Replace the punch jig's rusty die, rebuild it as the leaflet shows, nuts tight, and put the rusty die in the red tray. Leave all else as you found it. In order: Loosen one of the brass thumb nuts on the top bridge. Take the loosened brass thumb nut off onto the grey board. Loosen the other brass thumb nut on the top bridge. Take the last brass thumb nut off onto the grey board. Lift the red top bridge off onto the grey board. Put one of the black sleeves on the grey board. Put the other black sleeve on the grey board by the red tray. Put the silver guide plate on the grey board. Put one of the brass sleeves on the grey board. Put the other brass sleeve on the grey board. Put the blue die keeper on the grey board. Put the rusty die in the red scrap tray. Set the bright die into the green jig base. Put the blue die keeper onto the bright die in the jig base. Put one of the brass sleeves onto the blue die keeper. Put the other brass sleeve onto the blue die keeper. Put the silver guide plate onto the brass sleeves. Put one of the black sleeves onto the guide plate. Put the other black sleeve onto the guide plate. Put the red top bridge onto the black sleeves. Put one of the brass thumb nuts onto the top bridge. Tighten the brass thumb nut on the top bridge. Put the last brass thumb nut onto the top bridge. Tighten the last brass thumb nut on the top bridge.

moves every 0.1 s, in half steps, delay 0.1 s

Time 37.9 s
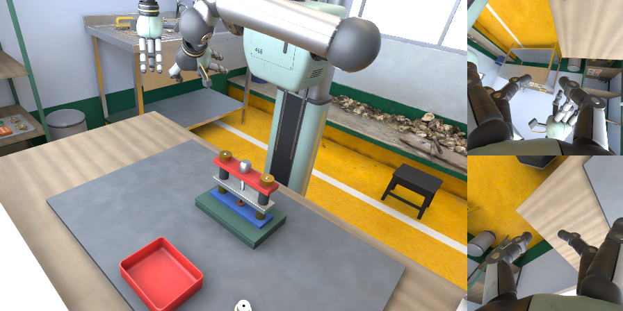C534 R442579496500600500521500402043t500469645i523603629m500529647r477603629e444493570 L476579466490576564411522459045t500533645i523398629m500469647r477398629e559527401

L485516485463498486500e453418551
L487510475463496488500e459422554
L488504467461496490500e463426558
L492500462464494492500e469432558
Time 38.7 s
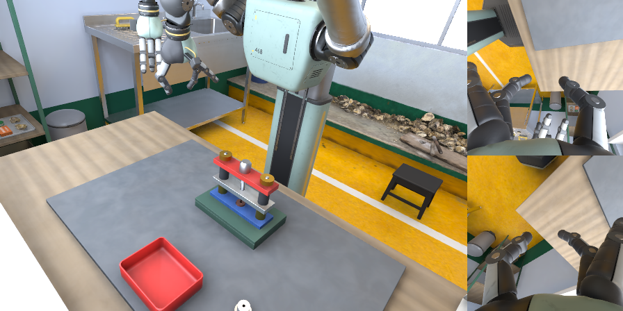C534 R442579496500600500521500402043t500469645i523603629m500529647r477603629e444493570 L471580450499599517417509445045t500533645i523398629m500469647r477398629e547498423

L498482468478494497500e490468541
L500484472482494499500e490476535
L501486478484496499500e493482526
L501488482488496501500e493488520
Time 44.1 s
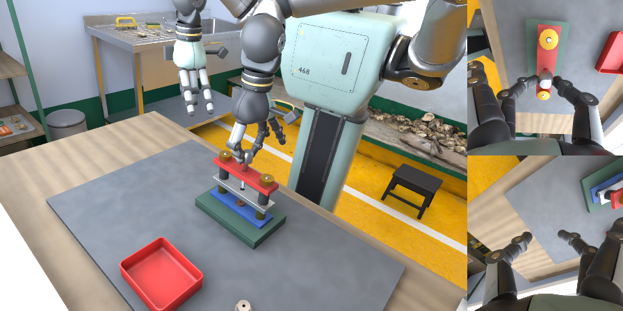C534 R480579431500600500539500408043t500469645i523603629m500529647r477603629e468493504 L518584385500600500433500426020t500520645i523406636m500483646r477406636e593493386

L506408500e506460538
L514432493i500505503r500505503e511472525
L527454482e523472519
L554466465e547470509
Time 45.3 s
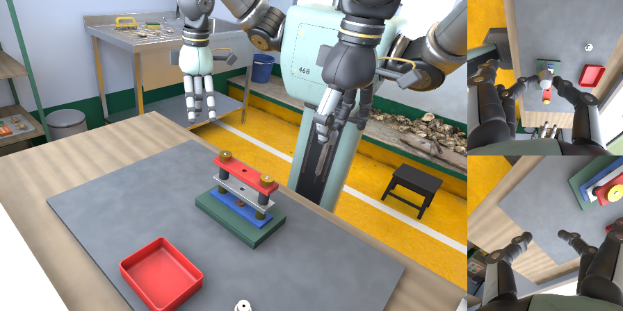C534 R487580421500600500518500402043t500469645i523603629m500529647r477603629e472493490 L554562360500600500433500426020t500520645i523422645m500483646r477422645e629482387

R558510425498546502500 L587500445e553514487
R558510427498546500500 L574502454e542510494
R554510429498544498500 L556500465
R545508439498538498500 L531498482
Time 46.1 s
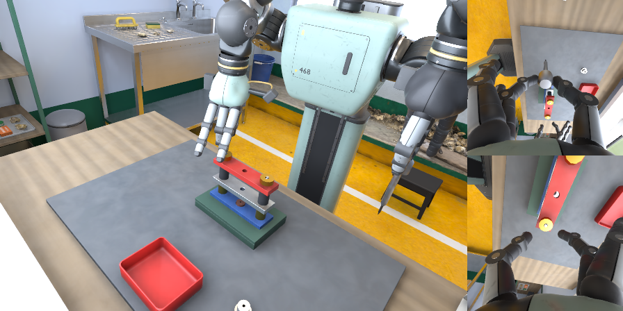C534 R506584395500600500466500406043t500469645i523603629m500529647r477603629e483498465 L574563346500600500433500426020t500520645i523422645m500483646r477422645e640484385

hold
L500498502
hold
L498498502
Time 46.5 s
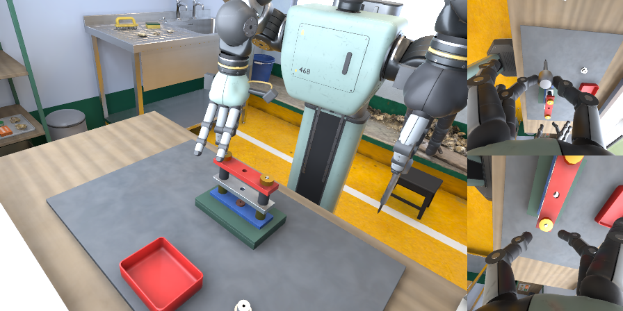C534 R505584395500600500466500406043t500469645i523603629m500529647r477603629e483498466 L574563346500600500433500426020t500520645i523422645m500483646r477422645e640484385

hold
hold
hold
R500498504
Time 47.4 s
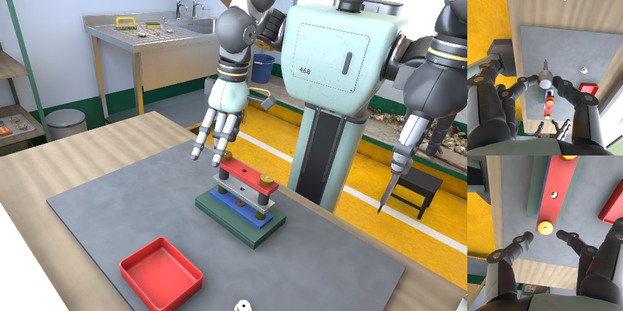C534 R505591395500600500454500411034t500473645i523603629m500525647r477603629e481502464 L574563346500600500433500426020t500520645i523422645m500483646r477422645e640484385

R500530502t500505500m500495500
Rt500505500m500495500e502504496
Rt500505500m500495500
Rt500505500m500495500
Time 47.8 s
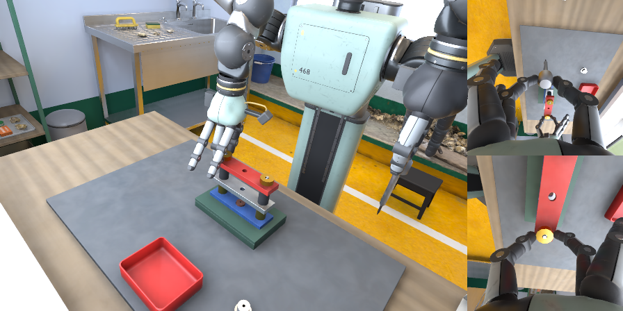C534 R505594395500600500453500412026t500477645i523603629m500521647r477603629e480503463 L574563346500600500433500426020t500520645i523422645m500483646r477422645e640485385

Rt500503499m500494498
Rt500511496i500497503m500482493r500497503
Rt500518492i500494505m500471486r500494505
Rt500521491i500492506m500469485r500492506
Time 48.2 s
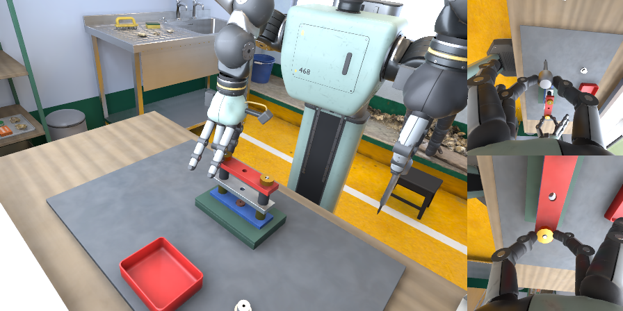C534 R505594394500600500453500412023t500479645i523601631m500519646r477601631e480503463 L574563346500600500433500426020t500520645i523422645m500483646r477422645e640484385

Rt500521491i500493505m500469485r500493505
Ri500494505r500494505
Ri500493504r500493504
R500496504i500493504r500493504
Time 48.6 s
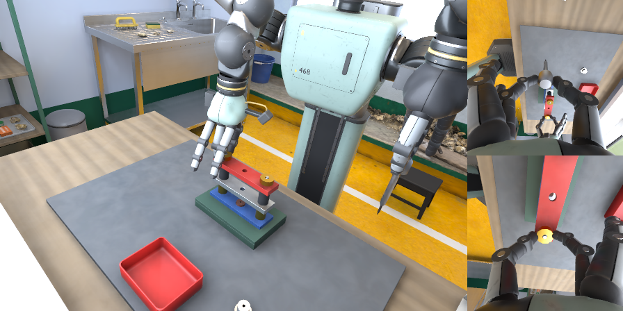C534 R505594394500600500453500412022t500479645i523593637m500519646r477593637e480503463 L574563346500600500433500426020t500520645i523422645m500483646r477422645e640484385

Ri500493504r500493504
Ri500493504r500493504
Ri500493504r500493504
Ri500493504r500493504
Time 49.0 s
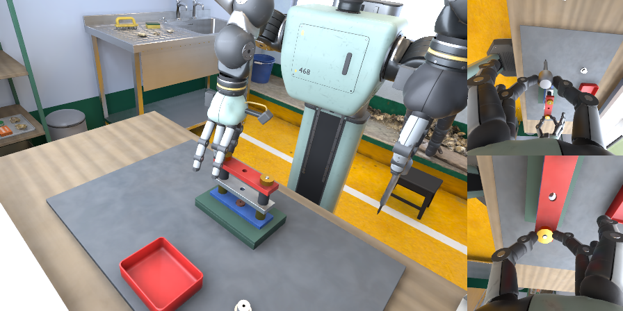C534 R505594394500600500453500412022t500479644i523584642m500519646r477584642e480503463 L574563346500600500433500426020t500520645i523422645m500483646r477422645e640484385

R500496504500492500500i500494503r500494503
R500496504500452500500
R500496504500408500500e516480501
R502496504500386500500
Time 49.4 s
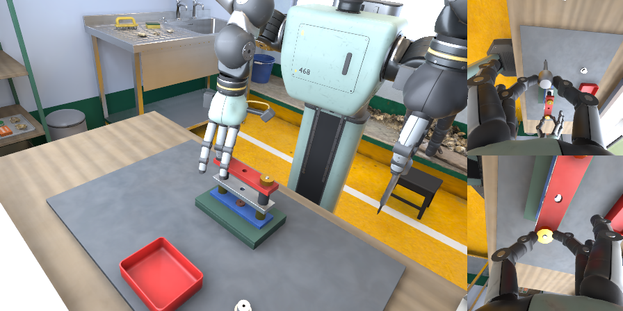C534 R505594394500600500487500401022t500479644i523578645m500518646r477578645e482501463 L574563346500600500433500426020t500520645i523422645m500483646r477422645e640484385

R502496504500384500500e522474501
R502496504500380498500
R502496504500380498500e524476503
R502496504500382500500
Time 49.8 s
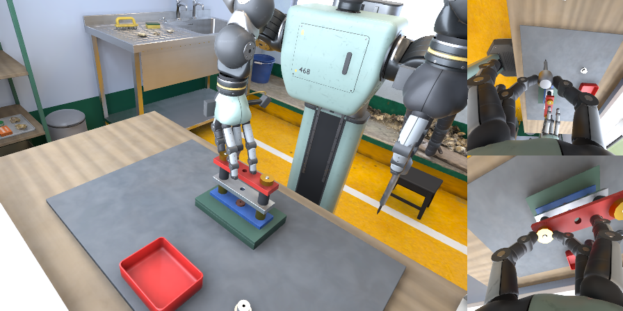C534 R505594394500600500568500427021t500479644i523578645m500518646r477578645e486496465 L574563346500600500433500426020t500520645i523422645m500483646r477422645e640484385

R502496506500382500500
R502496506500382500500e528474500
R502498506500384500500
R502498506500382500500
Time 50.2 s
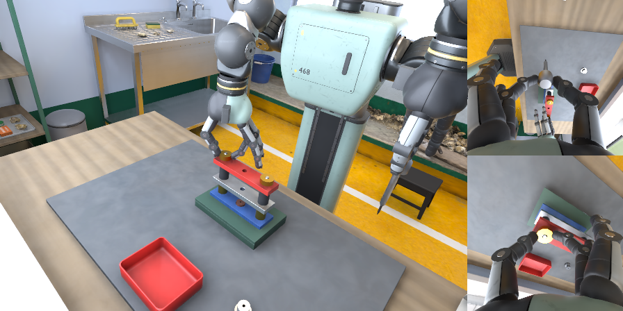C534 R505594394500600500600500505021t500479644i523578645m500518646r477578645e491490465 L574563346500600500433500426020t500520645i523422645m500483646r477422645e640484385

R500498506500380500500e534478500
R500498506500382500500
R500498506500382500500
R500498506502384498500e518492497
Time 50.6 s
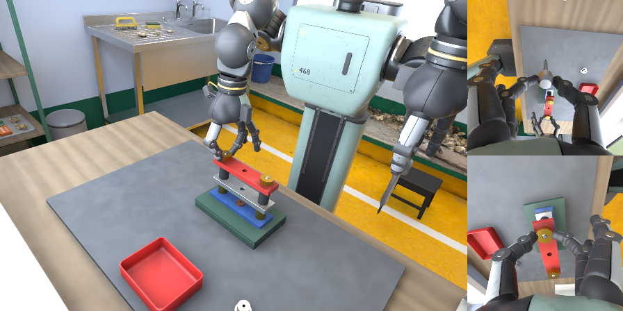C534 R505594395500600500550500587021t500479644i523578645m500518646r477578645e498485466 L574563346500600500433500426020t500520645i523422645m500483646r477422645e640484385

R500498506502384498500e504500496
R500498506500386500500e500502496
R500498506498390500500e502500498
R500498506500386500500e500502496
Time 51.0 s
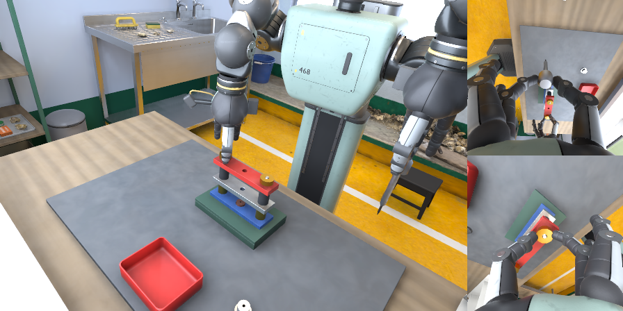C534 R505594395500600500479500598021t500479644i523578645m500518646r477578645e499485466 L574563346500600500433500426020t500520645i523422645m500483646r477422645e640484385

R500498504500388500500e502502496
R500498504500388498500e502504496
R500498504500388498500e498506496
R500498504500386500500e496506494
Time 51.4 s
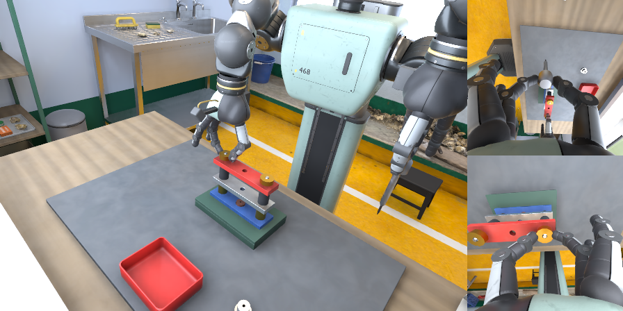C534 R505594395500600500408500540021t500479644i523578645m500518646r477578645e499485466 L574563346500600500433500426020t500520645i523422645m500483646r477422645e640484385

R500498504500388500500e502502496
R500498504500386500500e502502496
R500498504500388500500
R500498504500410498500
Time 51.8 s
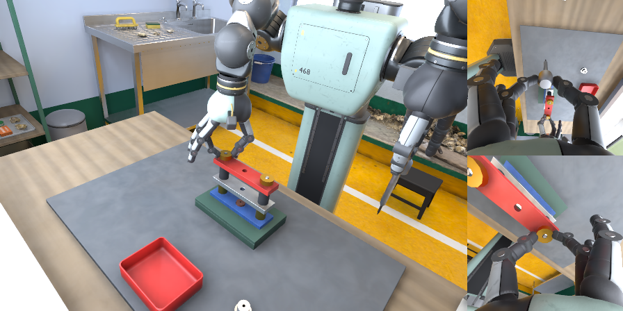C534 R505594394500600500405500468021t500479644i523578645m500518646r477578645e500484466 L574563346500600500433500426020t500520645i523422645m500483646r477422645e640484385

R500498504500452498500
R500498504500486500500
hold
R500498504500500500500
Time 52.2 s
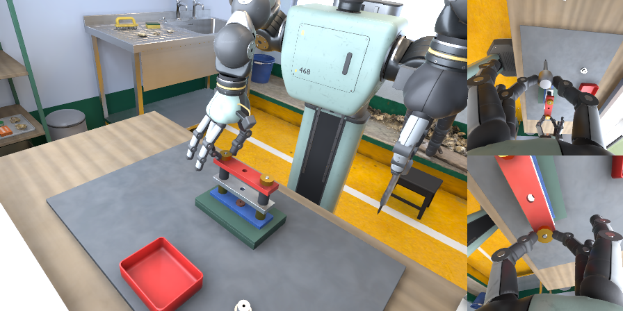C534 R505594394500600500414500448021t500479644i523578645m500518646r477578645e502483466 L574563346500600500433500426020t500520645i523422645m500483646r477422645e640484385

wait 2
R500498504500502500500t500512496m500482493
R500498504500512500500t500501500m500498500e478514497
R502498504500552500500t500499500m500501500e444536495
R500498504498594500500e428552494
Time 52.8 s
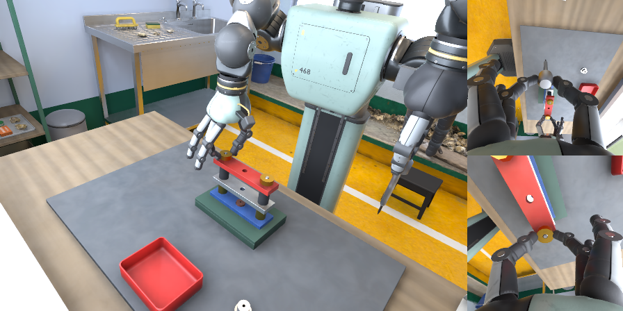C534 R506594395500600500407500464025t500479645i523578645m500521647r477578645e497486466 L574563346500600500433500426020t500520645i523422645m500483646r477422645e640484385

R498498504500616500500t500499500m500499499
R498498504500622500500t500498500m500499500
R500498504500618502500t500497500m500501500
R502498504500620502500m500501499
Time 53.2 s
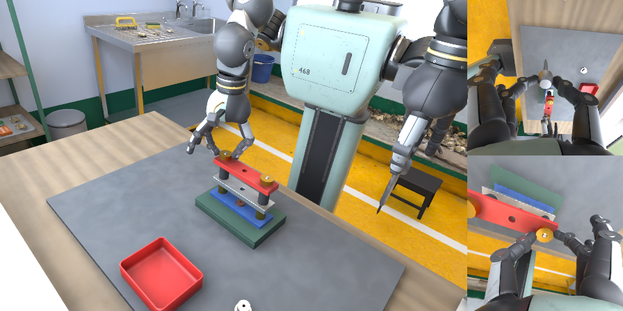C534 R505594395500600500413500549028t500476645i523578645m500522647r477578645e487494465 L574563346500600500433500426020t500520645i523422645m500483646r477422645e640484385

R500498502500618500500t500499499m500501499
R500498502500618500500i500506497m500501500r500506497
R498498502500618502500i500514492m500502500r500514492e488520493
R500500504500614502500t500500501i500514492r500514492e494514492
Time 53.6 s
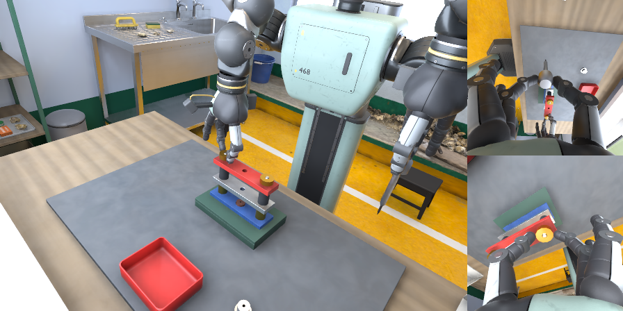C534 R505594395500600500493500600031t500475644i523586641m500523646r477586641e482500464 L574563346500600500433500426020t500520645i523422645m500483646r477422645e640484385

R502498504500614500500i500513492m500501500r500513492
R502498504500618500500i500511493r500511493
R500498502500618502500i500509494r500509494e498508494
R498500502500620502500e502502496
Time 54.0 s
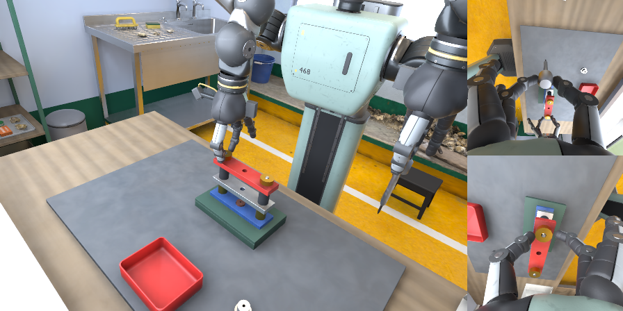C534 R506594395500600500564500577032t500474645i523598633m500524646r477598633e480503463 L574563346500600500433500426020t500520645i523422645m500483646r477422645e640484385

R500498502498620500500i500503498r500503498e504498498
R500498502498620500500i500503498r500503498e498506498
R500498504500618500500e500506496
R500500504500620500500e506498496
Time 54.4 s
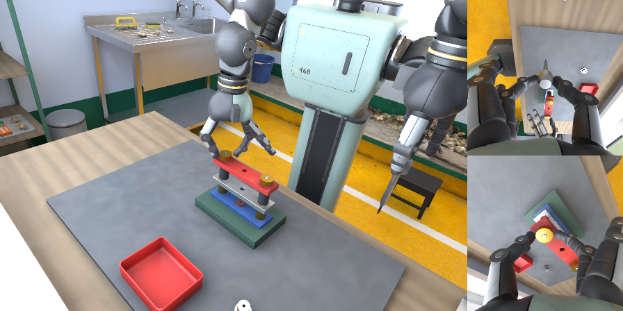C534 R506594395500600500599500487031t500475645i523601630m500524646r477601630e480503463 L574563346500600500433500426020t500520645i523422645m500483646r477422645e640484385

R500498502500620500500i500501499e504500496
R500498502500620500500e502500496
R500500502500618500500e498506496
R498498502500620500500i500502498r500502498e502500498
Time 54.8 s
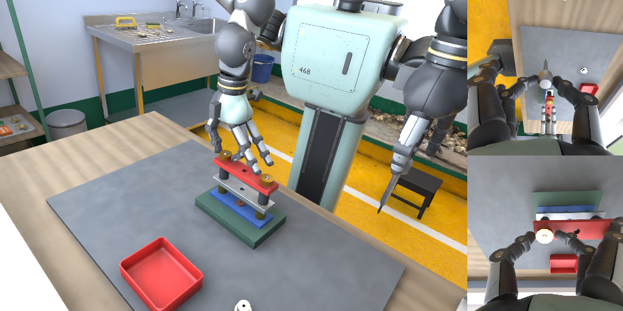C534 R506594395500600500561500421031t500475645i523601631m500524646r477601631e480503463 L574563346500600500433500426020t500520645i523422645m500483646r477422645e640484385

R498498504500620500500e500506498
R498498504498620502500e502500498
R500500504498620502500
R500498502500612500500e492516494
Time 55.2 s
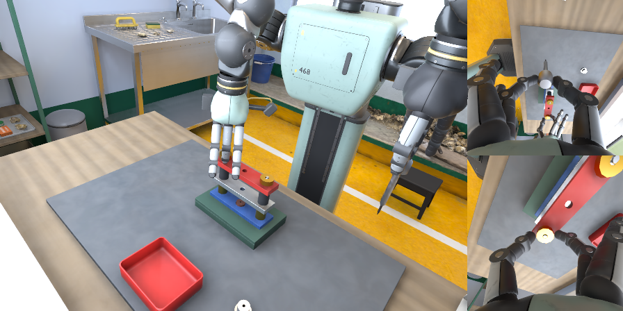C534 R505594395499600500476500403031t500475645i523601631m500524646r477601631e480504463 L574563346500600500433500426020t500520645i523422645m500483646r477422645e640484385

R500498502500576498500
hold
R500498504500504500500
hold
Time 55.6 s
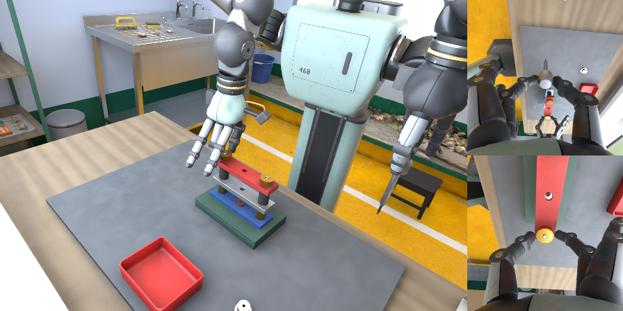C534 R505594395500600500445500416031t500475645i523601631m500524646r477601631e479505462 L574563346500600500433500426020t500520645i523422645m500483646r477422645e640484385

hold
hold
R500500502
hold
R500500504
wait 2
R498498502498498500500t500502500i500502498r500502498
R498498502498496500500t500506500m500496501
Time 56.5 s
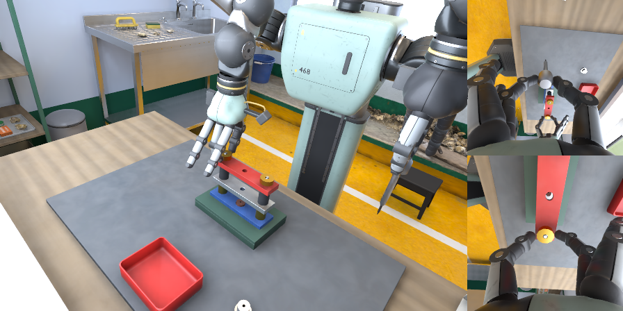C534 R505594395500600500446500416031t500475645i523601631m500524646r477601631e479505462 L574563346500600500433500426020t500520645i523422645m500483646r477422645e640484385

R500498502500496500500
R500500502500488500500t500501499m500495500r500502498
R500500502500448500500t500502499m500498499
R500498502500406500500t500506498i500502499m500494498r500501499e514480501
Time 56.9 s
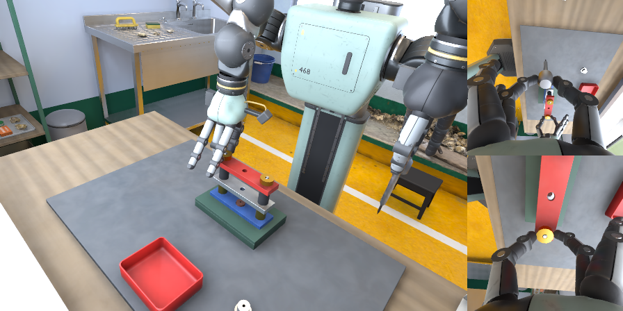C534 R505594394500600500462500407027t500476645i523600631m500521647r477600631e479505462 L574563346500600500433500426020t500520645i523422645m500483646r477422645e640484385

R500498504500386500500t500510497i500499501m500490496r500499501
R500498504500382500500t500512497i500495504m500487496r500495504e520476503
R500498502500378500500i500494505r500493505
R500498502500380500500t500510497i500494505m500487496r500493506e522474503
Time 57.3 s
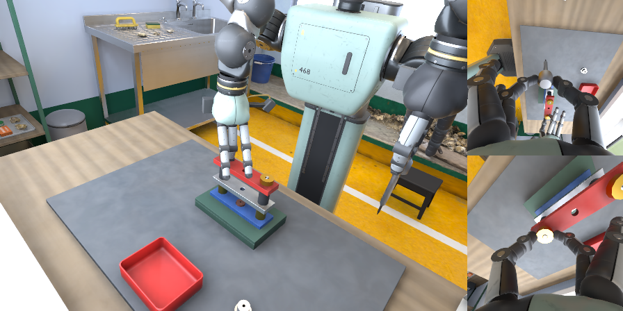C534 R505594395500600500547500412024t500478645i523597634m500520646r477596635e483499464 L574563346500600500433500426020t500520645i523422645m500483646r477422645e640485385

R500498504500382498500i500494505r500493505
R500498504500380498500i500493505r500493504e524476503
R500500504500382500500r500494504
R502498504500382500500r500495503
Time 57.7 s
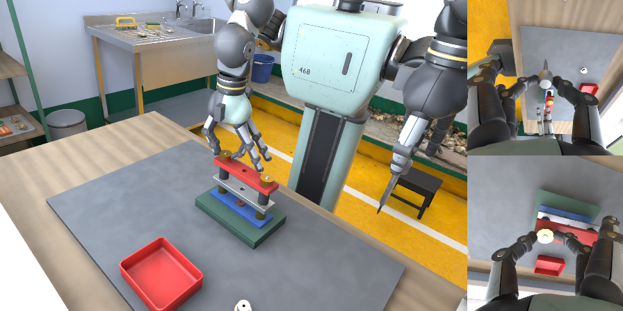C534 R505594395500600500598500481024t500478645i523590639m500520646r477587641e488493465 L574563346500600500433500426020t500520645i523422645m500483646r477422645e640485385

R500498504500382500500i500497502r500494503e528476500
R500500504500378498500r500496502
R500500504500382498500
R500500504500382500500r500497501e534478498
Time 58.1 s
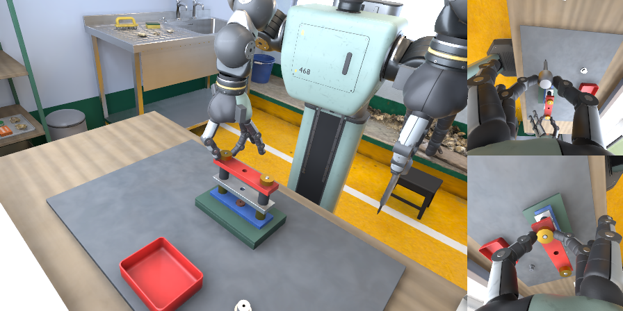C534 R505594395500600500577500564024t500478645i523588641m500520646r477583643e494488466 L574563346500600500433500426020t500520645i523422645m500483646r477422645e640484385

R500500504500380500500
R500500506500380500500
R500500506500382498500r500497501
R500500506500386498500e516494497
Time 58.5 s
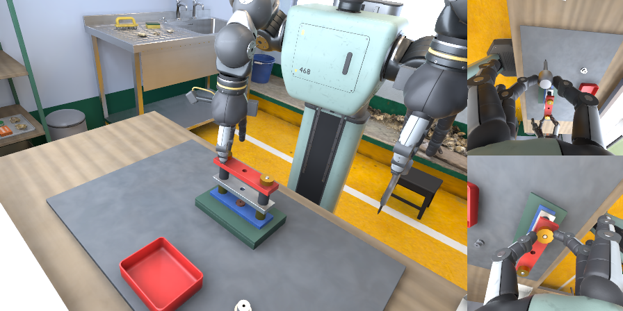C534 R505594394500600500499500600024t500478645i523587641m500520646r477579644e501484466 L574563346500600500433500426020t500520645i523422645m500483646r477422645e640484385

R500500506500388500500e502502496
R500500506500388500500e496506496
R498500504500386498500e502502496
R498500504500386498500e502502496
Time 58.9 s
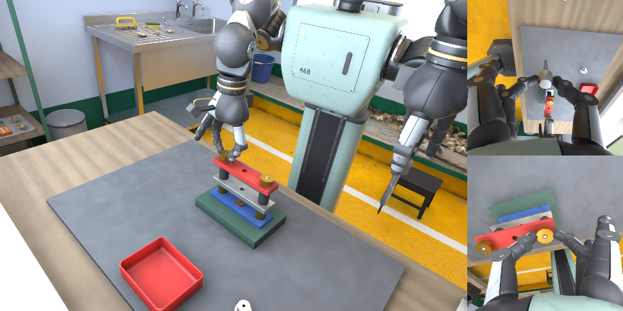C534 R505594394500600500424500565024t500478645i523587641m500520646r477578645e502483466 L574563346500600500433500426020t500520645i523422645m500483646r477422645e640484385

R500500504500386500500e496506496
R500500504500386500500e496506496
R498500504500384500500e504500496
R498500504500384500500
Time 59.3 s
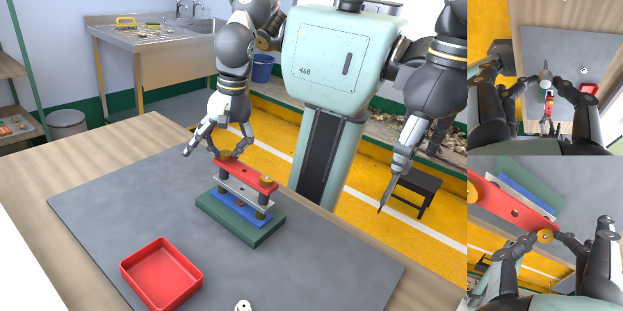C534 R505594394500600500401500486024t500478645i523587641m500520646r477578645e502483466 L574563346500600500433500426020t500520645i523422645m500483646r477422645e640484385

R498500504500412500500
R498500504500458500500
hold
hold
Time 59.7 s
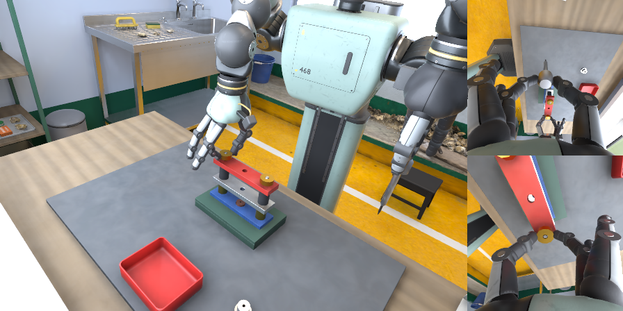C534 R505594394500600500414500448024t500478645i523587641m500520646r477578645e505482466 L574563346500600500433500426020t500520645i523422645m500483646r477422645e640484385

Rt500509497
R498500504500504500500t500504499m500494498
R498500504500512500500t500499500m500500501e480512497
R500500502500552500500m500501500e438536495
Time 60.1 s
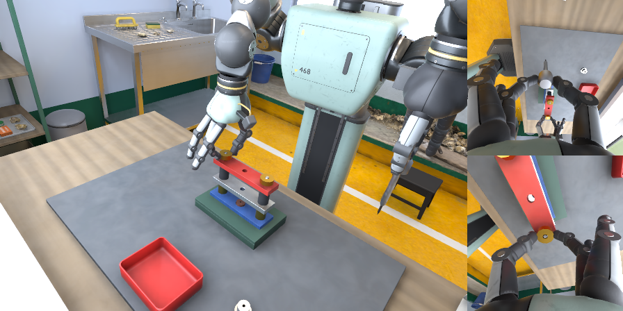C534 R505594395499600500410500456026t500478645i523587641m500521647r477578645e504483466 L574563346500600500433500426020t500520645i523422645m500483646r477422645e640484385

R500500502498596500500t500499500e409560493
R496498504500616500500t500499500m500501499
R498496504500618500500t500498500
R502496502500618502500t500498500m500502500
